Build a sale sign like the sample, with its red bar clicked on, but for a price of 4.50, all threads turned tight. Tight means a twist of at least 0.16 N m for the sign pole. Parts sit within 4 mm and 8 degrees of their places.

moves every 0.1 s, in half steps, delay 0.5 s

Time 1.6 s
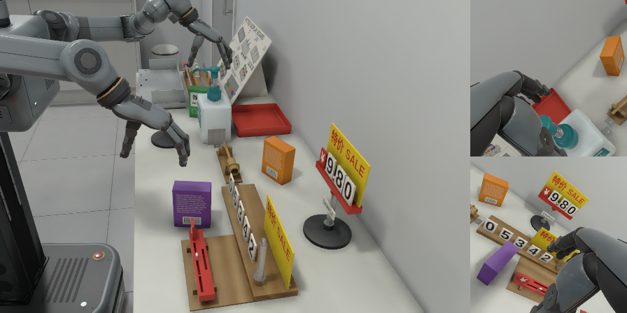C532 R459607427499600500600501506096t517487622i529606624m506607625r482607621e348546402 L480603555500600501400500494096t517513622i529394623m506393625r482393621e407595619

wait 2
Rr501490501
Rr504458495
Rr505437468
Rr504447448
Rr501475453
hold
Rr500500492
Rr500500497
Rt500506502i499494501m500494500 L500486516
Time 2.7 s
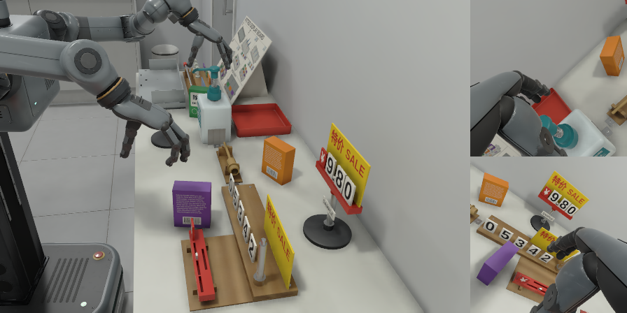C532 R459607427499600500600501506096t517487622i529606624m506607625r487552605e348546402 L480603555500600501400500494096t517513622i529394623m506393625r482393621e407595619

Rt500511502i499489501m500488500 L501464538500496500500
Rt500512502i499489501m500488500 L501444564500494500500
R498502501t500512500i499488500m500488500 L503430579500492500500
Rt500510500i499488500m500488500 L503428579500492500500
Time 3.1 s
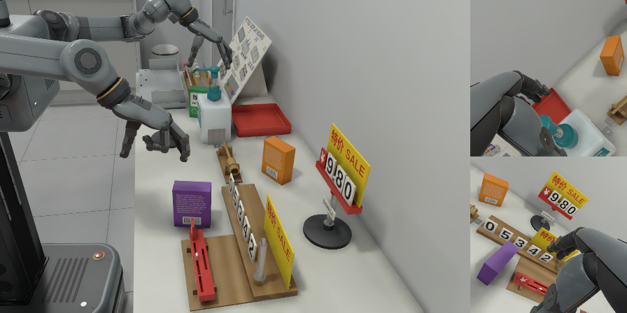C532 R459607427499600500600501506096t517487622i529606624m506607625r487540568e348546402 L480603555500600501400500494096t517513622i529394623m506393625r482393621e407595619

Rt500509500i499489500m500488500 L501438568500494500500
Rt500511500i499489500m500488500 L500460546
Rt500510500i499489500m500488500 L501484518
Rt500509500i499489500m500489500
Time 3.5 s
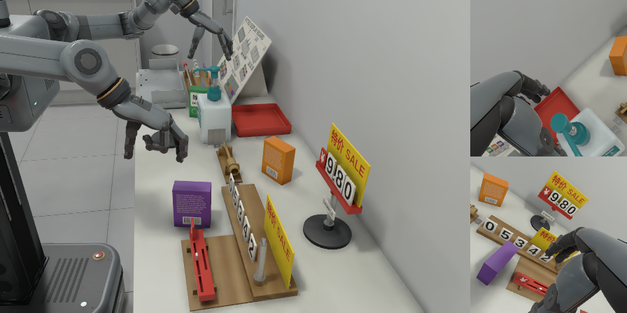C532 R459608427499600500600501506080t517498624i528595625m506595625r487540567e348546402 L480594565500600501400500491096t517513622i529394623m506393625r482393621e403590623

Rt500509500i499495500m500495500
Rt500500499m500499500
Rt500510498i499493499m500493498r500500499
Rt500502500i500498500m500498500r500499500
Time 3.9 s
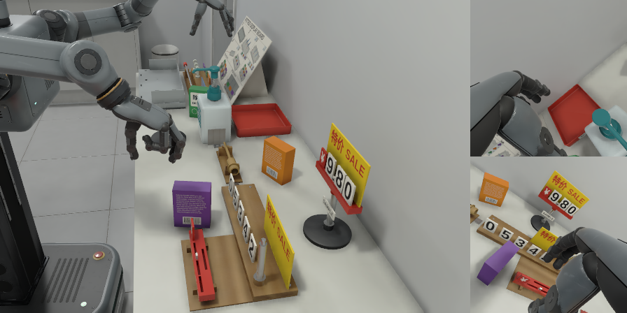C532 R459608427499600500600501506050t517512624i526578625m506579625r487540567e348546402 L481583578500600501401500487096t517513622i529394623m506393625r482393621e401586625

Rt500504500r500500501
Rt501510498i500496499m500496499r500500499 B500500498
Rt500501500i500501500m500501500r500501500 B500500487
B500500470
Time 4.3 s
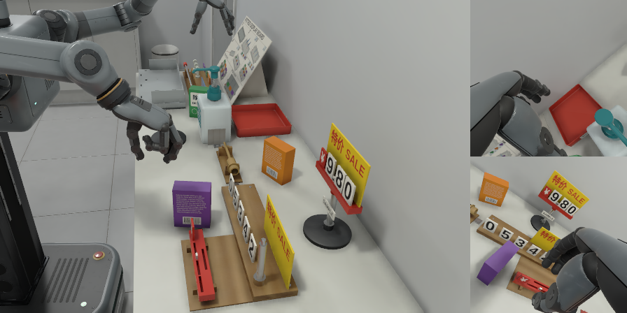C532 R459608427499600500600501506039t517518624i526573625m506574625r487540567e348546402 L481583578500600501401500487096t517513622i529394623m506393625r482393621e401586625

Rm500503501 L500500496 B500500453
R499502494 B500500447
B500500453
B500500470
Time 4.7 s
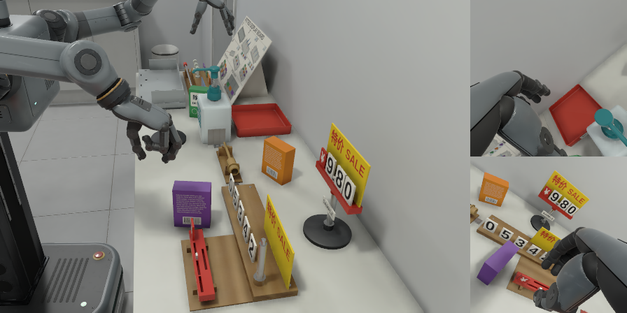C532 R458608427499600500600501505026t517526623i525568624m506569624r487540566e347546402 L481583577500600501401500488096t517513622i529394623m506393625r482393621e403586624

B500500490
R502498508 L500500509
hold
hold
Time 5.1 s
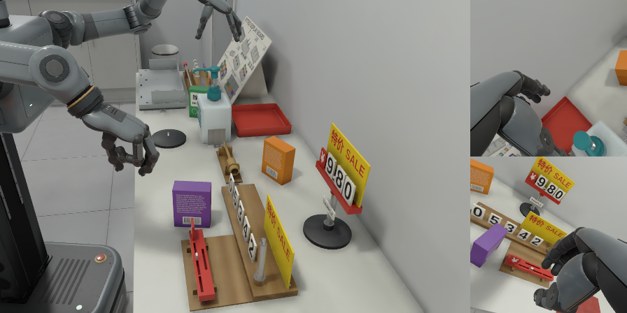C532 R445608410499600500600501492031t517523623i526571625m506571625r487541567e330546402 L488583556500600501400500501096t517513622i529394623m506393625r482393621e418586613

hold
R499500498 L499500498
hold
hold
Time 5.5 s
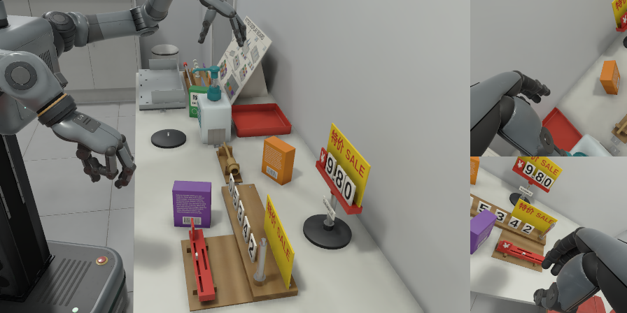C532 R442608407499600500599501489032t517523623i526571625m506571625r487541567e328546402 L489583552500600501400500505096t517513622i529394623m506393625r482393621e419586612

hold
hold
R529500495500498500500
R564500492500494500500
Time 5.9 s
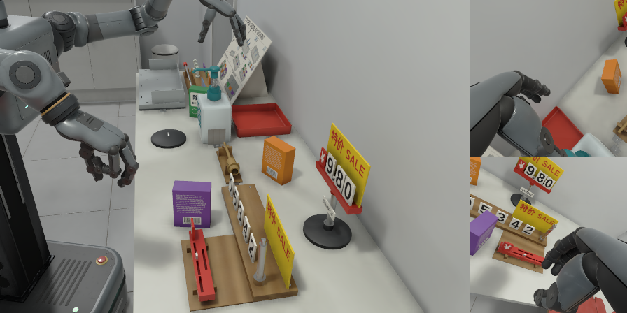C532 R442608407499600500599501489032t517523623i526571625m506571625r487541567e329546402 L489583551500600501400500505096t517513622i529394623m506393625r482393621e419586612

R592510485500490500500
R610520480500488500500
R615526479500486500500
R614528482499486498500e620618485
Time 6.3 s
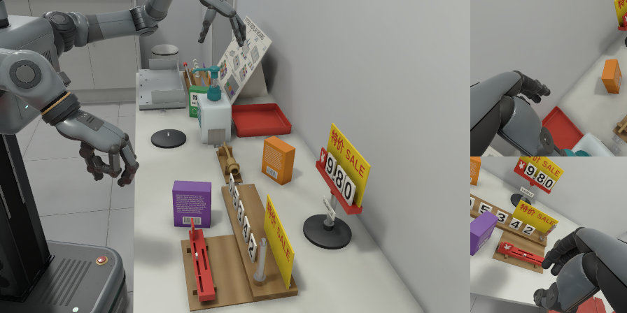C532 R442608407499600500599501489032t517523623i526571625m506571625r487541567e331547400 L489583551500600501400500505096t517513622i529394623m506393625r482393621e419586612

R613530485499484498500e616584511
R612532488499484498500
R615534488498484497500 L499500503
R611534486498484497500
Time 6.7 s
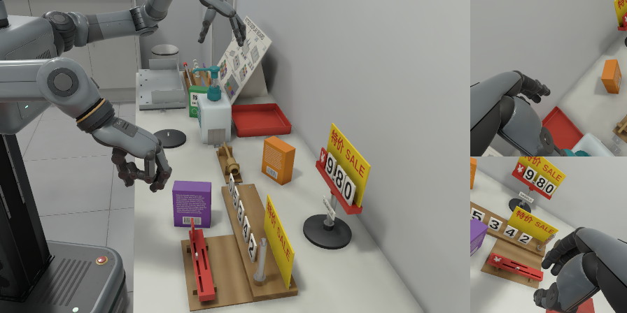C532 R463610403499600501600501497032t517523623i526571625m506571625r487541567e354574386 L489583551500600501400500505096t517513622i529394623m506393625r482393621e419586612

R604534485498486497500
R595534486496490497500
R571536488496494497500
R545536491498496497500 L500500500
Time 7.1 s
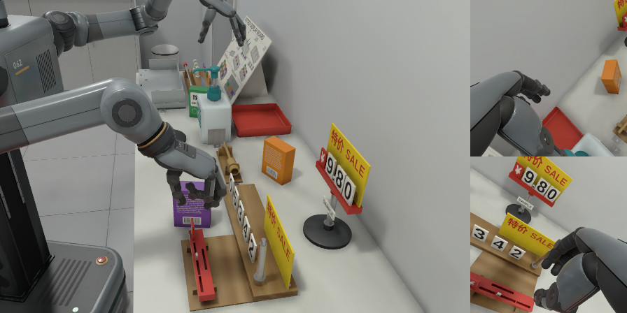C532 R488617400499600501600501509032t517523623i526571625m506571625r487541567e380589392 L489583551500600501400500505096t517513622i529394623m506393625r482393621e419586612

R523524492498498497500
hold
hold
R499498498
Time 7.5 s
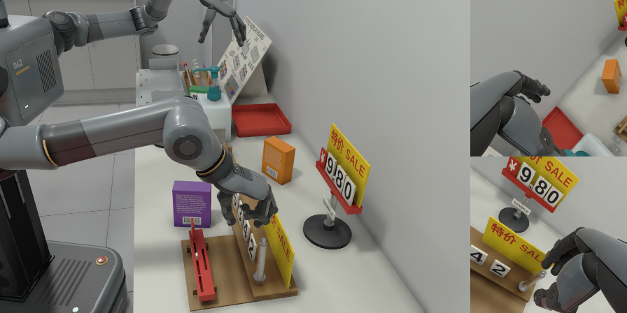C532 R510626397499600501598501518032t517523623i526571625m506571625r487541567e402592407 L489583551500600501400500505096t517513622i529394623m506393625r482393621e419586612

Rt500501500i500499500m500499500
R503512501t500505500i500495500m500495500
R505530502
R504538503t500505500i500495500m500495500
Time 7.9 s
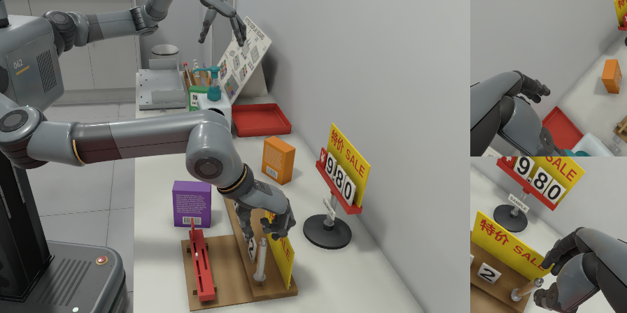C532 R514630396500600500598500520032t517523623i526571625m506571625r487541567e405592411 L489583551500600501400500505096t517513622i529394623m506393625r482393621e419586612

R504534503t500504500i500495500m500495500
R504526503500498500500t500503500i500495500m500495500 L498500501
R501520502t500503500i499495500m500495500
R501512502t500504500i499495500m500495500
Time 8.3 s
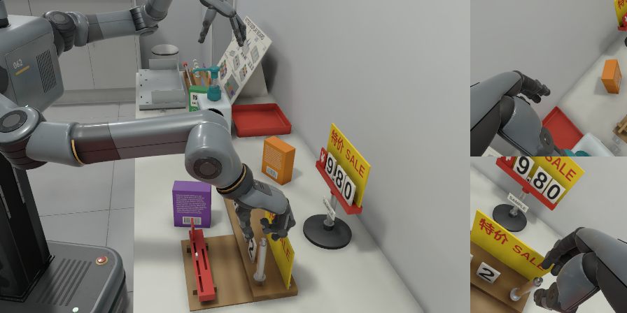C532 R514632396500600500598500519027t517525623i525568625m506569625r487541567e405593412 L489583551500600501400500505096t517513622i529394623m506393625r482393621e419586612

Rt500504500i499494500m500495500
Rt500504500i499494500m500495500
R497500499t500499500i500499500m500495500
Rt500503499i500497499m500499499
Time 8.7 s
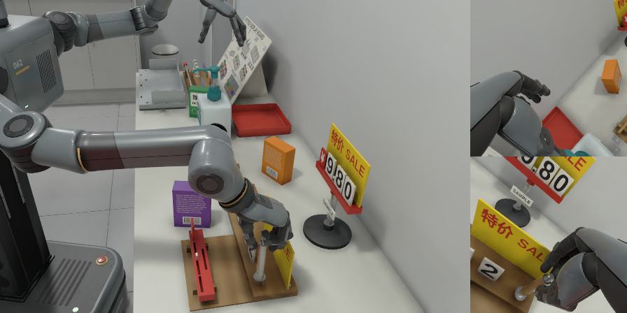C532 R515639397500600500598500520016t517530623i525562625m506563625r487541567e406595413 L489583551500600501400500505096t517513622i529394623m506393625r482393621e419586612

Rt501509497i500495498m500498498r500500499
R499500498t501512497i500494498m500498498r500500497
R500486500m500496498
R500468500r500500497
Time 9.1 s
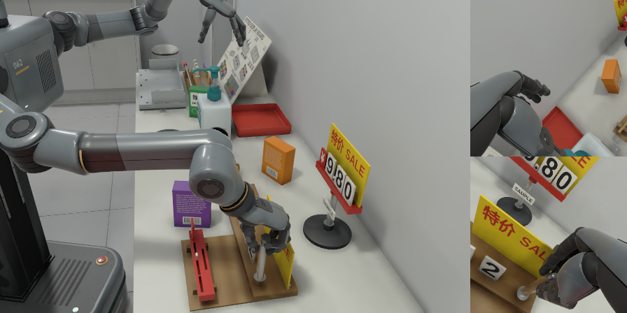C532 R515640397500600500598500520009t517532624i524558626m506558625r487541567e406595413 L489583552500600501400500505096t517513622i529394623m506393625r482393621e419586612

R495440512r500500497 L500498500
R488414527e483472473
R475410553500498500500t502511497i499493498m500495498r500500497e467476461
R460422584t502513496i499492497m500494497r500500497e458484455
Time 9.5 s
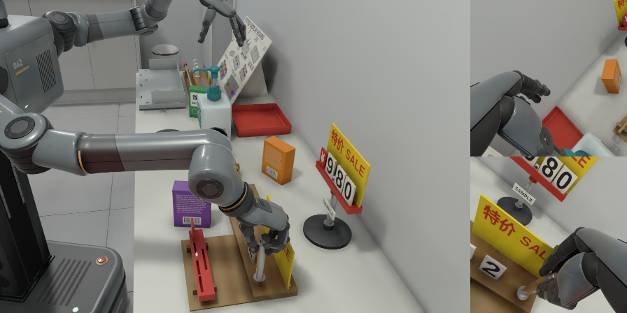C532 R515640397500600500598500520008t517533623i524557625m506557624r487541565e406595413 L489583552500600501400500505096t517513622i529394623m506393625r482393621e419586612

R453442604500496500500
R451456612r500501497
R448466616501496502500 L500500500
R447474619501496502500m500495498
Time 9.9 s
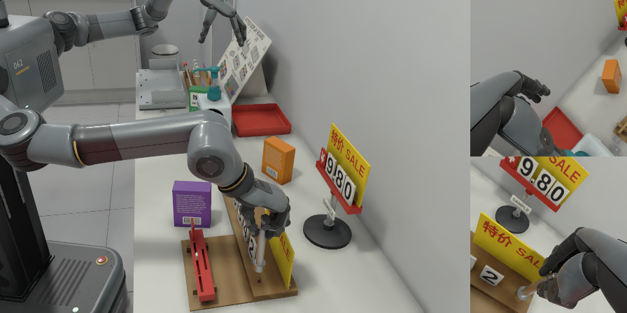C532 R514626401500600500598500520008t517533623i524557625m506557624r487541562e402591407 L490583551500600501400500505096t517513622i529394623m506393625r482393621e419586612

R447480619503496501500r500501499
R447484619503496501500
R447490619501496502500
R447494622501496502500e516496512
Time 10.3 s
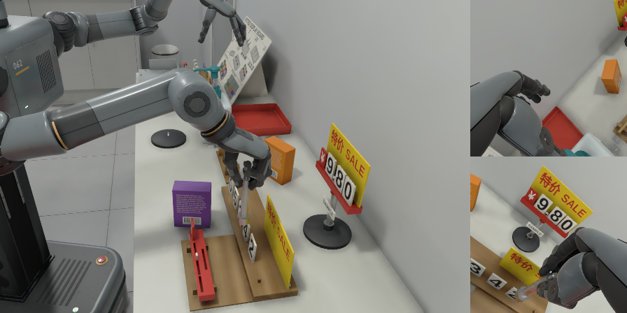C532 R503614424501600499597500523007t517533623i524557625m506557624r487541558e394590400 L489583551500600501400500505096t517513622i529394623m506393625r482393621e419586612

R447496622500494500500
R447498619500494500500
R446502620501496502500
R446504620501496502500
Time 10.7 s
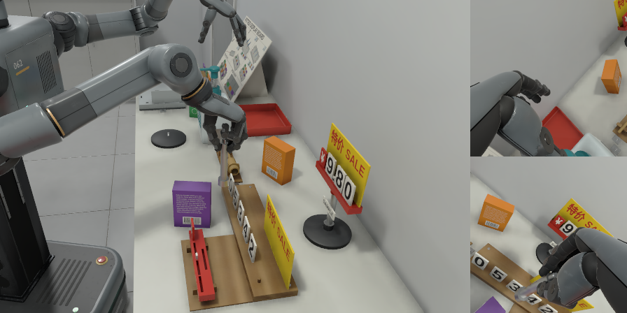C532 R491610449500600500597500525007t517533623i524557625m506557624r486542557e394590400 L489583551500600501400500505096t517513622i529394623m506393625r482393621e419586612

R447508619501496502500
R447510619502494499500
R447514619
R447516619500496500500e545500569
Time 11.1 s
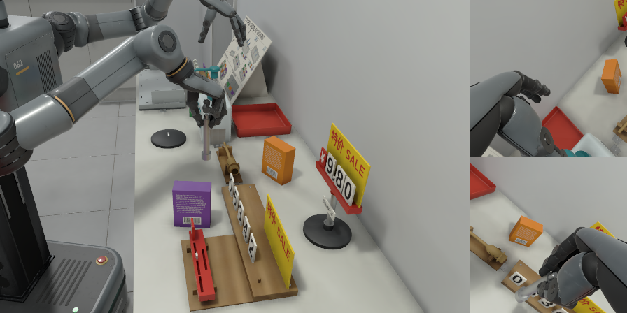C532 R480609476500600500596500529007t517533623i524557625m506557624r486543557e400591405 L489583551500600501400500505096t517513622i529394623m506393625r482393621e419586612

R447520619501496502500e543498572
R448526616501496502500
R447532614500496500500
R449536613
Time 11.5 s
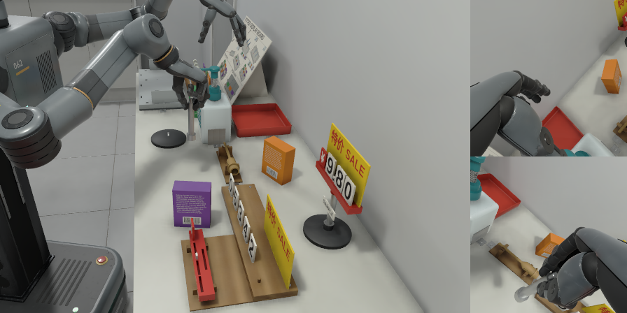C532 R468611502500600500595500532007t517533623i524557625m506557624r486543557e409593417 L489583551500600501400500505096t517513622i529394623m506393625r482393621e419586612

R453552604502496499500
R457566595
R470568565e504520553
R486562528500498500500
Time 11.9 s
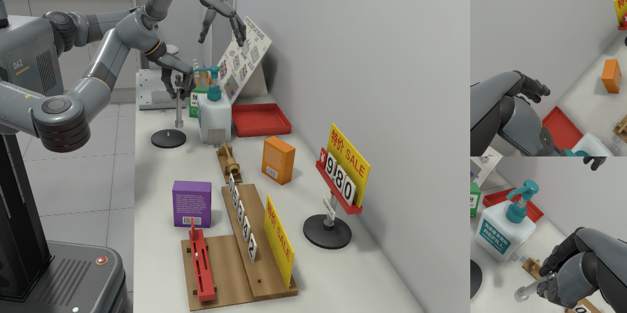C532 R457617528500600500594500534007t517533623i524557625m506557624r486543557e418593434 L489583551500600501400500505096t517513622i529394623m506393625r482393621e419586612

R497540504
R501516497
hold
hold
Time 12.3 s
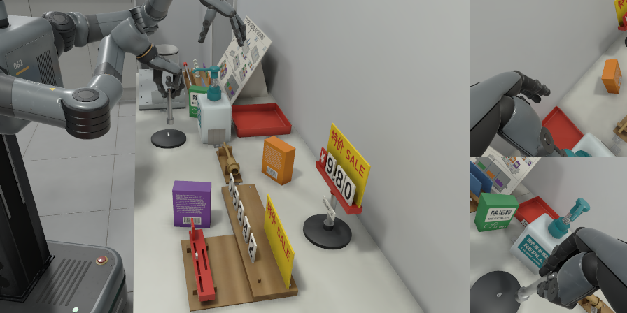C532 R447629550500600500593500536007t517533623i524557625m506557624r486543557e421597451 L489583552500600501400500505096t517513622i529394623m506393625r482393621e419586612

hold
R496500500
R492500502502500499500
R495504503 L498500501
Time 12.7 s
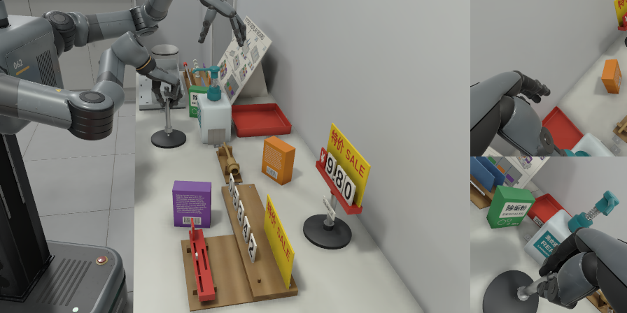C532 R446636552500600500593500537007t517533623i524557625m506557624r486543557e421599451 L489583551500600501400500505096t517513622i529394623m506393625r482393621e419586612

R500508500
R502510499
R502510499
R500510500
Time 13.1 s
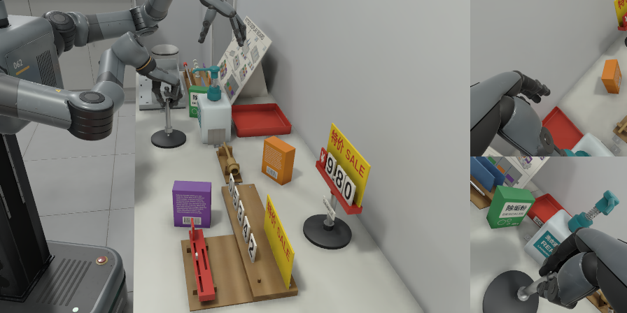C532 R445636552500600500593500537007t517533623i524557625m506557624r486543557e421600451 L489583551500600501400500505096t517513622i529394623m506393625r482393621e419586612

R500508500 L499498498
hold
hold
hold
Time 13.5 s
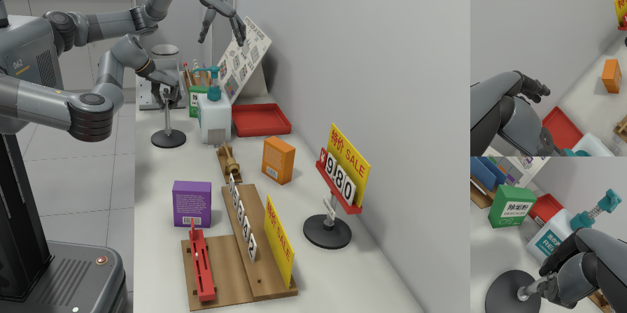C532 R445638552500600501593500537007t517533623i524557625m506557624r486543557e420601451 L489583552500600501400500505096t517513622i529394623m506393625r482393621e419586612

R500502500500516500500t503517495i499491497m500493497
R500502500500532500500t504528488i499485494m500488494r500500501
R501502502500544500500t506536482i498481491m500483491
R502502499500548500500e504490539
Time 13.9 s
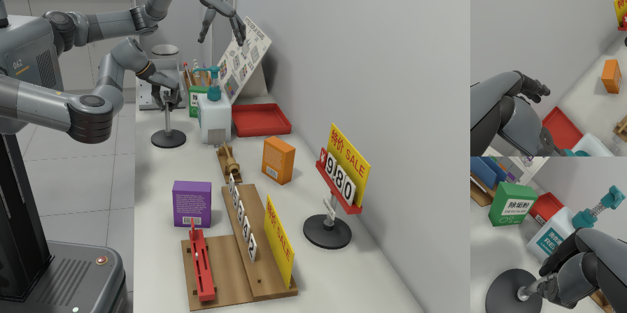C532 R445639552500600501593499537007t517533623i524556625m506557624r486543557e420601451 L489583551500600501400500505096t517513622i529394623m506393625r482393621e419586612

R505500493500532500500t506536482i498480491m500482491r500500499e506474519
R508498486500512500500e505476493
R513498474m500482490e503486480
R516498468
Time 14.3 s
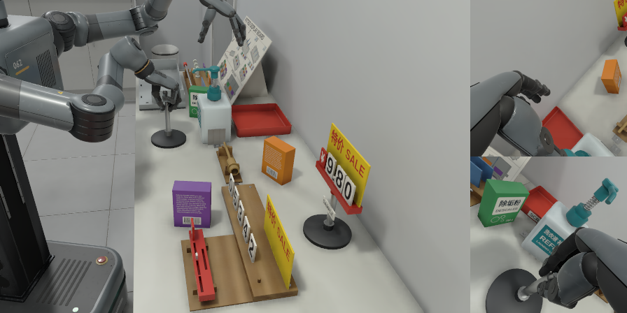C532 R445639552500600501599499517005t516534623i524556625m506557624r486543557e420602456 L489583551500600501400500505096t517513622i529394623m506393625r482393621e419586612

R518500462
R520498461 L501500497
R521500456
R523498455
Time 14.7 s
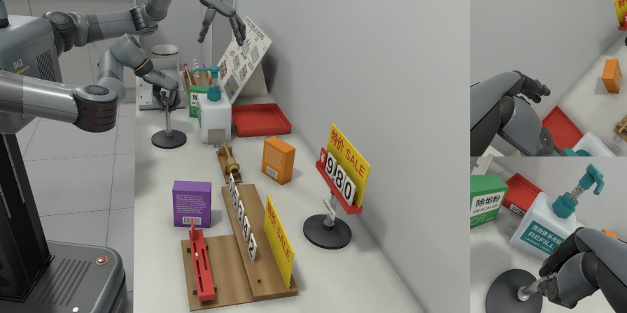C532 R447639550501600501600499503005t516534623i524555625m506556625r486543556e421598456 L489583552500600501400500505096t517513622i529394623m506393625r482393621e419586612

R524500450
R526500449
R528500448
R529500445
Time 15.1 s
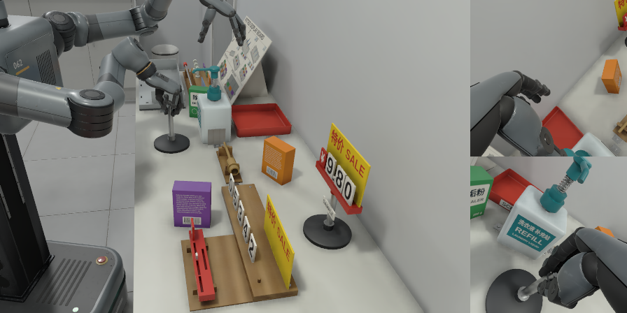C532 R450639542501600501600499503005t516534623i524555625m506556624r486542556e421598449 L489583552500600501400500505096t517513622i529394623m506393625r482393621e419586612

R525498447
R528502443
R525498447
R527500446 L500500500
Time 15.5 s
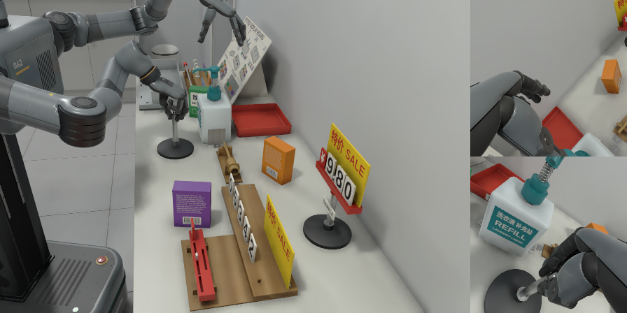C532 R455639532501600501600499502005t516534623i524555625m506556624r486542556e419599439 L489583552500600501400500505096t517513622i529394623m506393625r482393621e419586612

R526500449
R524498450
R524502450
R522498453 L501500497
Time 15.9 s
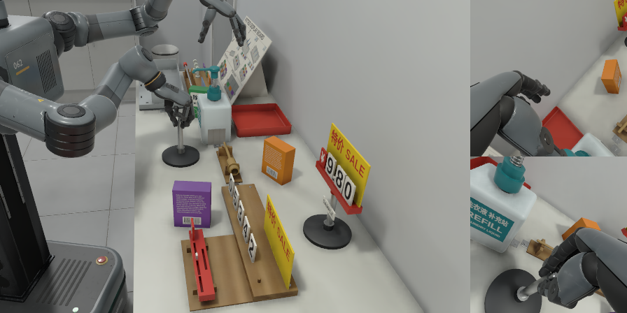C532 R461639521501600501600499503005t516534623i524555625m506556624r486542556e415599430 L489583551500600501400500505096t517513622i529394623m506393625r482393621e419586612

R523500455
R520500459
R519500464
R516500468
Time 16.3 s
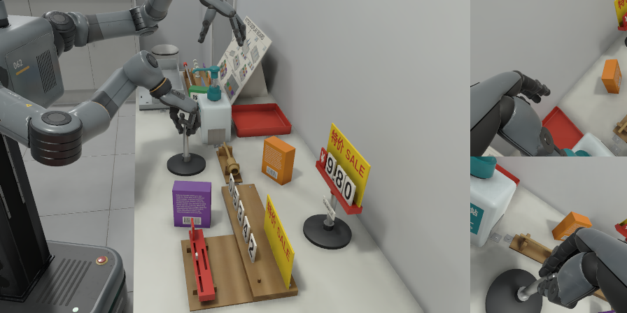C532 R466639511501600501600499503005t516534623i524555625m506556624r486542556e412599422 L489583552500600501400500505096t517513622i529394623m506393625r482393621e419586612

R515498473
R511500478
hold
R502500495
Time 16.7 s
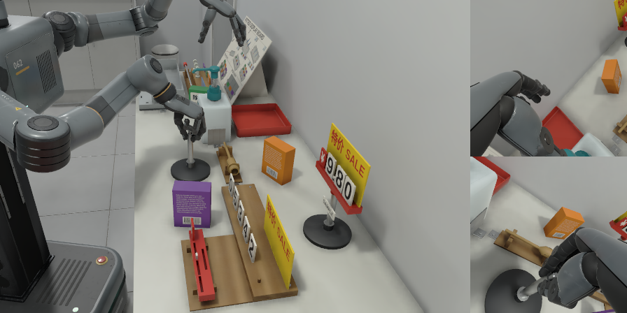C532 R470639502500600501600499503005t516534623i524555625m506556624r486542556e408598417 L489583552500600501400500505096t517513622i529394623m506393625r482393621e419586612

hold
hold
Rt503520493i499490496m500491496
R501502497t501500500i500499500m500499500
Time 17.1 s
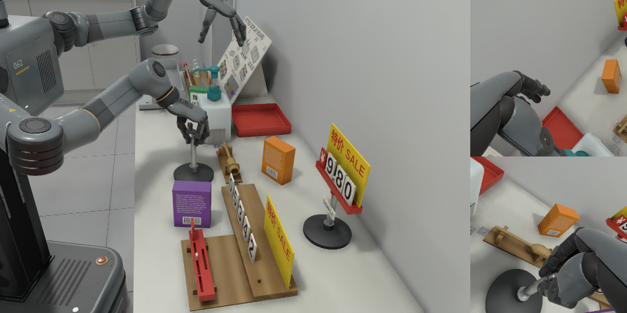C532 R472639498501600501600499503005t516534623i524555625m506556624r486542556e407598414 L489583551500600501400500505096t517513622i529394623m506393625r482393621e419586612

Rt500499500i500501500m500501500
Rt500499500i500502500m500502500
R500488500t500499500i500502500m500502500
R500468500t500498500i500503500m500503500
R500456500t500493499i501510499m500508499r500499504
R498454497t500487499i501514499m500513500r500498506
R501452477t500485500i502517500m500517500r500497507
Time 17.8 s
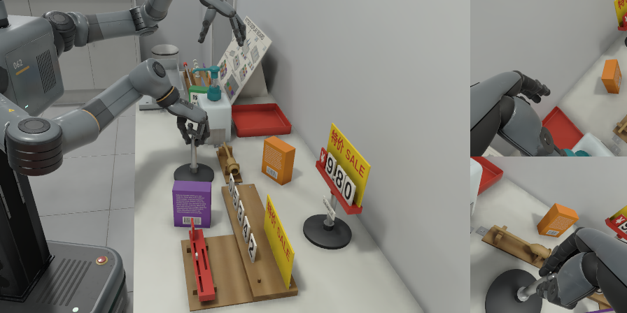C532 R472639498501600501600499503010t517531624i524558625m506558625r486542556e406598414 L489583552500600501400500505096t517513622i529394623m506393625r482393621e419586612

R507454448500498500500t500488500i501514500m500515500r500499506e477468467 L498500501
R512474411500496500500r500500504
R515494379500494500500m500504500
R515510368499494503500r500500502
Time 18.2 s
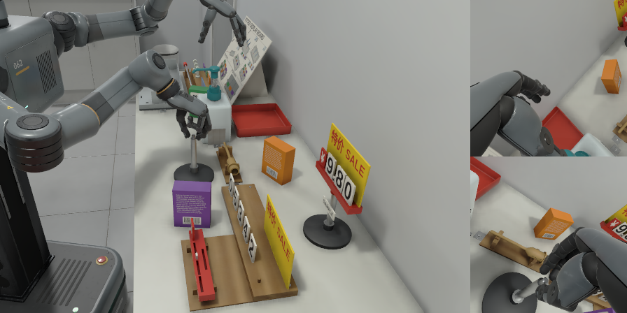C532 R472631498501600501600499503024t517525623i525566624m506565624r487541560e407595414 L489583551500600501400500505096t517513622i529394623m506393625r482393621e419586612

R515514368498492501500r500500501
R517518371500492500500e427478452
R517522371500492500500
R517524371500492500500
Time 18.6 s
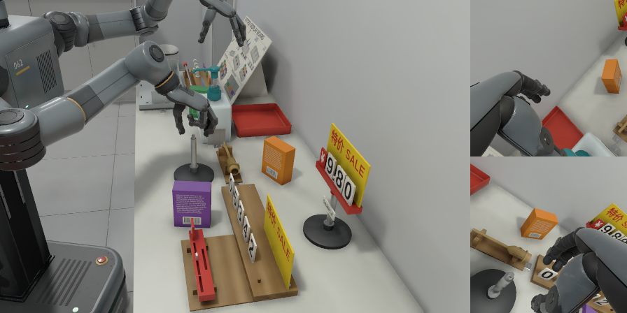C532 R475626480501600501600499505050t517514623i527580625m506580624r487540566e397590403 L489583552500600501400500505096t517513622i529394623m506393625r482393621e419587612

R517528371498494501500
R516534374498494501500
R516540377499494498500
R514550382499494498500 L502500499
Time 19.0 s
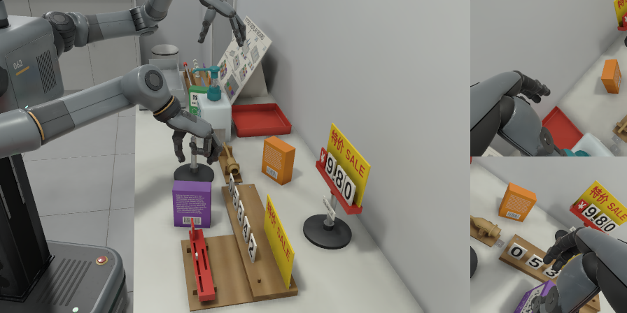C532 R478629451500600501599500512050t516513623i527580624m506580624r487540567e381586392 L489583552500600501400500505096t517513622i529394623m506393625r482393621e419587612

R512562390498494501500
R507566427
R504560466499498498500e503512501
R501536490e503504501
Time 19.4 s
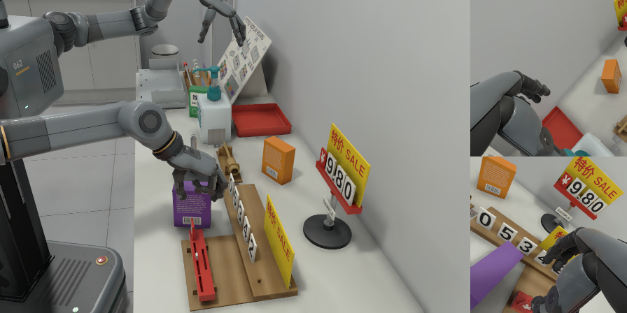C532 R482637423500600501599500517050t516513623i527580624m506580624r487540567e372585389 L489583552500600501400500505096t517513622i529394623m506393625r482393621e419587612

Re503504501
hold
hold
R500520500t500503500i500497500m500497500
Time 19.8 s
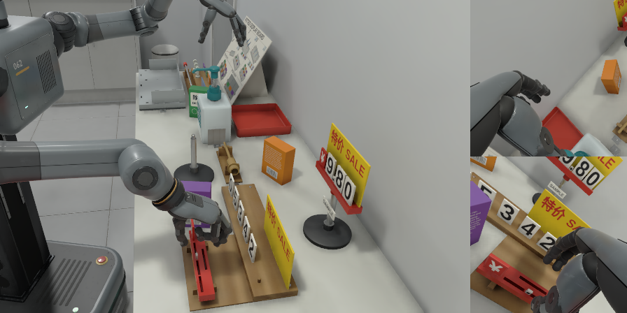C532 R484651407500600501598500520050t516513623i527580624m506580624r487540567e372589389 L489583551500600501400500505096t517513622i529394623m506393625r482393621e419587612

R498536501t500505500i500495500m500495500
R498540501t500505500m500495500
R498532501t500504500i500495500m500495500
R499526503t500504500i500495500m500495500
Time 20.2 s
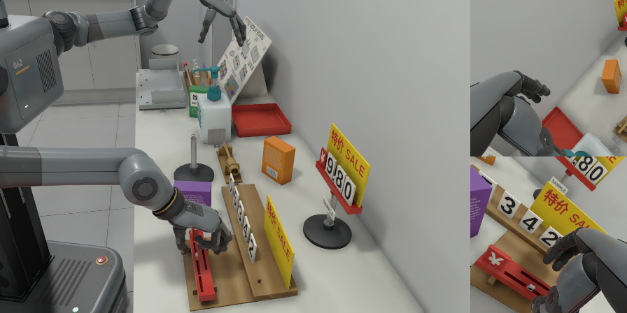C532 R484652406500600500598500520050t516513623i527580624m506580624r487540567e372589389 L489583551500600501400500505096t517513622i529394623m506393625r482393621e419586612

R499518503m500495500
R500510500t500503500i500496500m500495500
Rt500504500i500496500m500495500
Ri500496500m500495500
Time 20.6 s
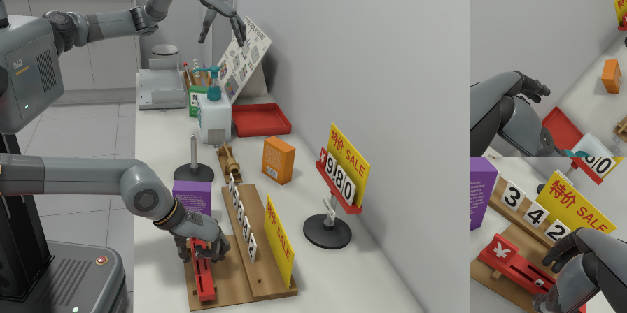C532 R483659407500600500598500520040t517518623i526575624m506575624r487540567e373592389 L489583551500600501400500505096t517513622i529394623m506393625r482393621e419586612

Rt500504500i500496500m500498500
Rt500499500i500495500m500501500
Rt501508498i500497499m500496498
Rt502525493i499489497m500487495r500500497
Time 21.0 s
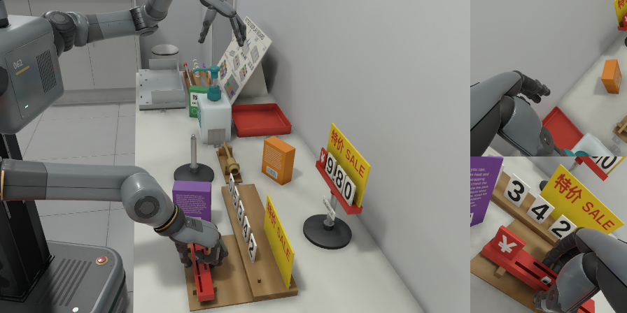C532 R484662407500600500598500520031t517521623i526570624m506569625r487540567e373594389 L489583551500600501400500505096t517513622i529394623m506393625r482393621e419586612

Rt505541484i499482493m500481491
R500496500t505543482i498480493m500480491r500500497
R500480500i498478492m500479491r500500497
R500456500m500478490r500500497
